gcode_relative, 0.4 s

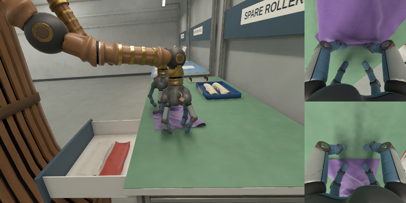R 703 -4 846, 0 -6 -100, -78 62 -4, 77, tips 0 -49 179, 48 0 179, 0 48 179, -49 0 179. L 645 252 847, -3 4 -100, -20 -98 -4, 77, tips 0 48 179, 48 0 179, 0 -48 179, -49 0 179. Base. Camera 660 -610 1186, -9 93 -34, 100 7 -7

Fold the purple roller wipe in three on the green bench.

T1 G91 G1 X0.7 Y0.0 Z-5.1 A0.0 B0.0 C0.0 S77.1
T2 G91 G1 X1.7 Y-1.0 Z-5.8 A0.0 B0.0 C0.0 S77.3
